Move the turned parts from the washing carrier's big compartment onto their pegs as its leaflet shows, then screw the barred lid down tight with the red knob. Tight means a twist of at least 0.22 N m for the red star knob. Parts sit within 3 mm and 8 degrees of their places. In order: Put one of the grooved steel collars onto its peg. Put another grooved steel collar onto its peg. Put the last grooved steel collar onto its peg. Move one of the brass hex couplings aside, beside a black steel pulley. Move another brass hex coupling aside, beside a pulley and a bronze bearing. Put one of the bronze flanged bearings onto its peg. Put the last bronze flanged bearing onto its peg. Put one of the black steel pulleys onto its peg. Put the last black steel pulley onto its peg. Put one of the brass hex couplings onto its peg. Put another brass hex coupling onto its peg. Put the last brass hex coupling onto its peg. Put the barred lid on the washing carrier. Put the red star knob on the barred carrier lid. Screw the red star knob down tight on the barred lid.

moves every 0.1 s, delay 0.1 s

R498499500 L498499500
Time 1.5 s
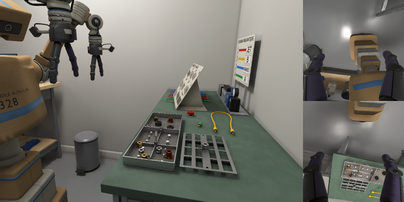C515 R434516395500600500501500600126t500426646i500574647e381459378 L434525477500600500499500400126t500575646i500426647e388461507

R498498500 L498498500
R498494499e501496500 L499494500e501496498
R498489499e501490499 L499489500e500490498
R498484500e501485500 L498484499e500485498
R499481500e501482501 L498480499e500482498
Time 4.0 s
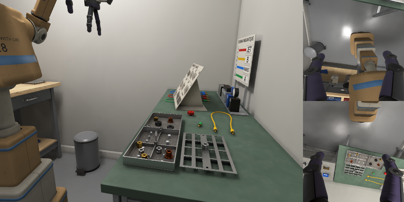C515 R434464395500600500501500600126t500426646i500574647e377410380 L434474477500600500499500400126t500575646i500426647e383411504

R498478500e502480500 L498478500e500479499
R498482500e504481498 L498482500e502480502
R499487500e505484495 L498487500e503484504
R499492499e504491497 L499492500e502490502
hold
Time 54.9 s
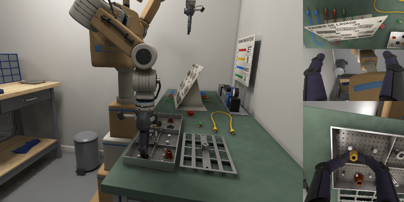C515 R494577389500600500513500599013t500485645i500515646e455469397 L557464567500600500484500401126t500575646i500426647e511398603

hold
R500488502
R501477505499500499500
R504468513t500511496i500484494
R508465522500500500500
R513468532501497501500
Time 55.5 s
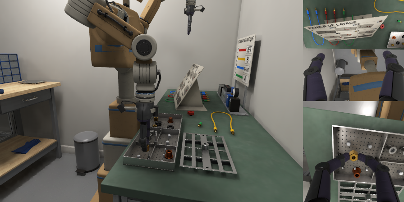C515 R495571391500600499513501599013t500485645i500515646e451467397 L557464566500600500484500401126t500575646i500426647e511398603

R517474540501494501500t500510496
R520483545500490500500t500509496i500485494
R520490547500488500500t500509497i500486495
R520494548500489500500t500508497
R520496548501491501500e540505506
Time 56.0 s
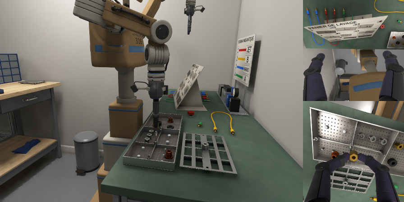C515 R504558412501600499500501600014t500485646i500515646e458467397 L557464567500600500484500401126t500575646i500426647e511399603

R519498548501491501500i500487495e544505510
R520499548500491500500t500508497i500488495e546501513
R520501549501490500500t500507497i500489495e550495518
R520503548501489500500i500489496e551491522
R519509546500490500500
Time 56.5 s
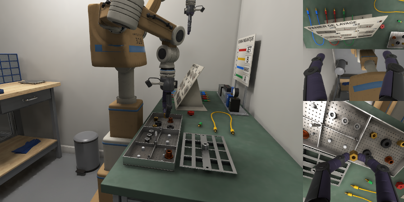C515 R516558437500600500482500598014t500485646i500515646e482468403 L557464567500600500484500401126t500575646i500426647e511398603

R517515541500492500500t500509497i500487495
R514524535
R510530527501498499500
R505527515
R501520506500500499500
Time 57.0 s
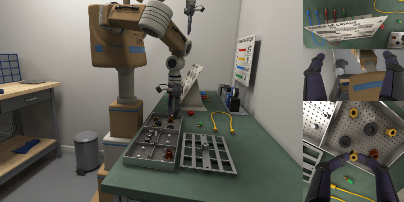C515 R525569457500600500471500596014t500485646i500515646e501473417 L558464567500600500484500401126t500575646i500426647e511399602

R499511502
Rt500507497i500488496
Ri500489496
hold
hold
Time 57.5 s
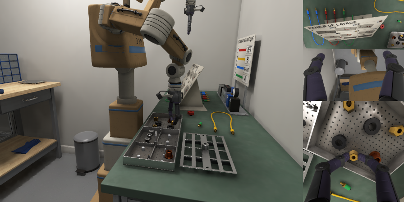C515 R525575458500600500471500596014t500485646i500515646e502477419 L557464567500600500484500401126t500575646i500426647e511399602

R499501500
R498504500t500506498i500491497
R498503501t500502499i500497499
Rt500499500i500501500
R499499501t500497500i500503500
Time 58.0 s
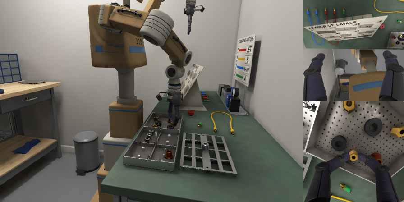C515 R525577458500600500471500596015t500484646i500516646e502478419 L557464567500600500484500401126t500575646i500426647e511399602

Rt500496500i500504500
hold
Rt500498500
Rt500499500
R499497501t500499500i500501500
R499488502
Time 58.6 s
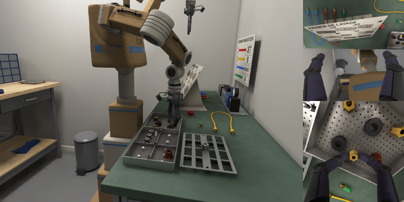C515 R525577458500600500471500596024t500479646i500520647e502478419 L557464567500600500484500401126t500575646i500426647e511399602

R499480506
R497482520500501500500e513491512
R495490534
R495495534499502500500
R495498527
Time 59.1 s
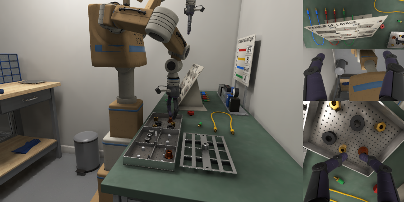C515 R524571467501600500472500596025t500479646i500521647e506475422 L557464567500600500484500401126t500575646i500426647e511398603

R497498513
R498499504
hold
hold
hold
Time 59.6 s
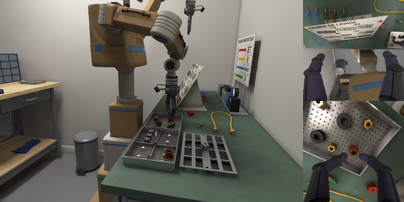C515 R523571472501600500473501596025t500479646i500521647e510477427 L557464567500600500484500401126t500575646i500426647e511398603

hold
R500504501
R500510501
R499513501
R499511501
R499506501
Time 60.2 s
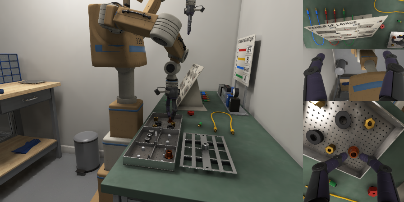C515 R523574472500600500473501596025t500479646i500521647e510479428 L557464567500600500484500401126t500575646i500426647e511398603

hold
hold
Rt500505500i500495500
hold
Rt500502500i500498500
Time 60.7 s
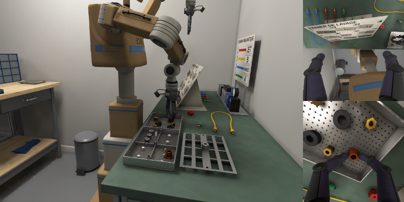C515 R523576472500600500473500596023t500480646i500520647e510481428 L557464567500600500484500401126t500575646i500426647e511398603

Rt500506498i500491497
Rt500511496i500483493
Rt500514494i500479491
Ri500481492
Rt500512495i500482493
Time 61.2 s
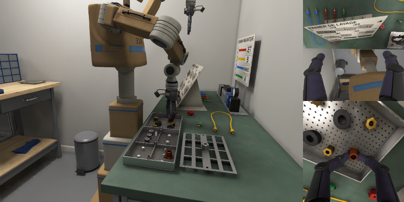C515 R523576472500600500473500596014t500484645i500515646e510481428 L557464567500600500484500401126t500575646i500426647e511398603

Rt500511496i500483493
hold
Rt500510496i500484493
R499497500i500485494
R498488498i500486494
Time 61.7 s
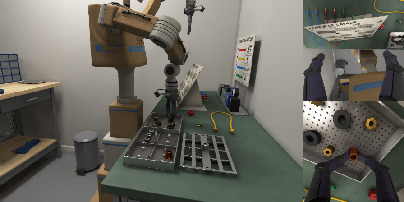C515 R523576472500600500473500596014t500484645i500515646e510481428 L557464567500600500484500401126t500575646i500426647e511398603

R496478495501500501500t500509497
R491473483i500486495
R486473469
R481481460i500487495
R479489455
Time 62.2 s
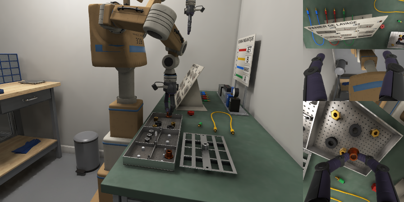C515 R520566465500600501473499596014t500484646i500515646e504474420 L558464567500600500484500401126t500575646i500426647e511398603

R478495452t500508497i500488496
R478498453t500507497i500489496e455490471
R478499452499500500500
R479498453i500490496
R478498453
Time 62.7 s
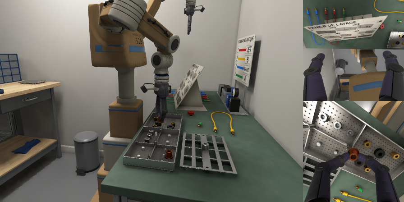C515 R508564437500600501473499596015t500484645i500515646e480468403 L557464566500600500485500401126t500575646i500426647e511398603

R477498453i500489496
R478499453
R479500454
R480505456
R483510462
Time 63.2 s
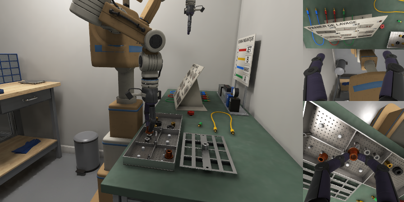C515 R497564413500600501473499596015t500484645i500515646e455466397 L557464566500600500484500401126t500575646i500426647e511398603

R487515475
R493515488
R497509496
R499502500
hold
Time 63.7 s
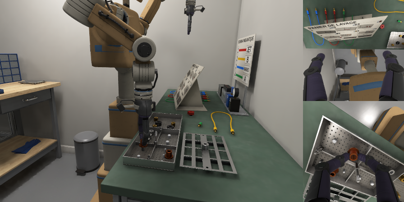C515 R492571401500600501473499596015t500484645i500515646e451466397 L558464566500600500484500401126t500575646i500426647e511399603

hold
R499500502
R499503502
R500505502
R500506501
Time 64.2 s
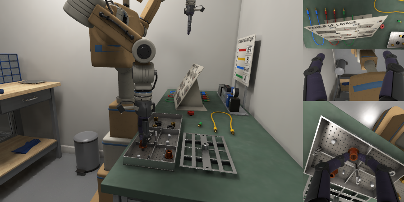C515 R492573401500600500473500596015t500484645i500515646e451467397 L557464566500600500484500401126t500575646i500426647e511398603

R499506501
R499505501t500506498i500491497
R499502501t500502499i500497499
Rt500499500i500501500
Rt500497500i500503500
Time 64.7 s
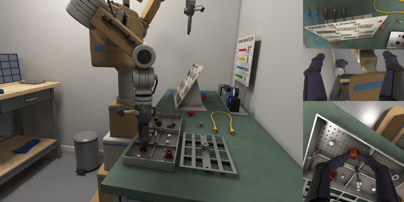C515 R492576401500600500473500596016t500484646i500516647e453468397 L557464566500600500484500401126t500575646i500426647e511398603

Rt500496500i500504500
hold
Ri500503500
Rt500499500
R499497502t500499500
R499489502
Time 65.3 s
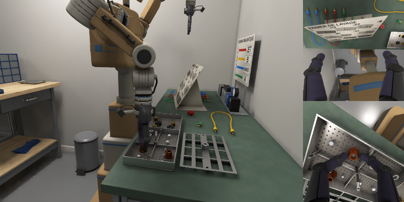C515 R492576401500600500473500596025t500479646i500521647e453468397 L557464567500600500484500401126t500575646i500426647e511398603

R501479500500501500500
R508474497500504500500
R515475494500507500500
R522483491500512500500
R525491490500516500500
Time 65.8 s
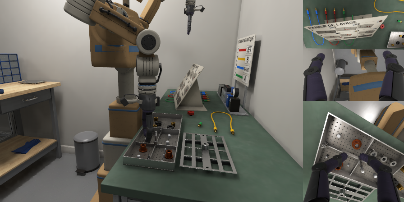C515 R497566399500600500480500598026t500478646i500521647e451466397 L557464567500600500484500401126t500575646i500426647e511398603

R528496489500518500500
R528498488499518500500e533501502
R526501489499516500500
R522504490499514500500
R512510495500508500500
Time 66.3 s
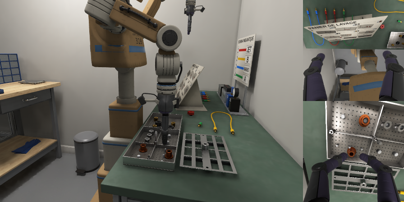C515 R512566393500600500512500599026t500478646i500521647e465466398 L557464567500600500484500401126t500575646i500426647e511398603

R505513498
R500510501
hold
hold
hold
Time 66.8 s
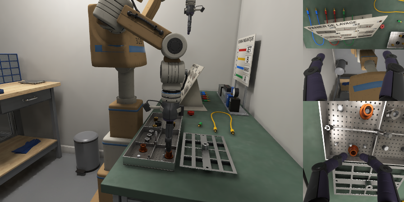C515 R514571392500600501516499599026t500478646i500521647e470469399 L557464566500600500484500401126t500575646i500426647e511398603

R500504501499501500500
R500510501
R499512501
R499510502
R499505501
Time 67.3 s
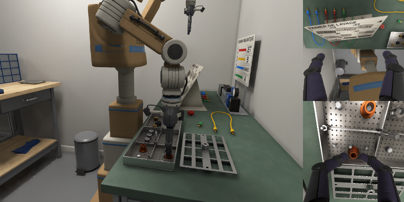C515 R514574391500600500517500599026t500478646i500521647e472471400 L557464567500600500484500401126t500575646i500426647e511398603

R498501501
hold
Rt500504500i500495500
hold
Rt500504500i500495500
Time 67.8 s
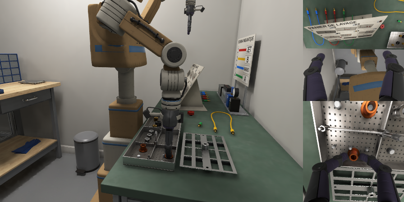C515 R514576391500600500517500599022t500481646i500519647e473472400 L557464567500600500484500401126t500575646i500426647e511398603

Ri500496499
Rt500510497i500484494
Rt500517492i500474487
hold
Rt500515494i500478490
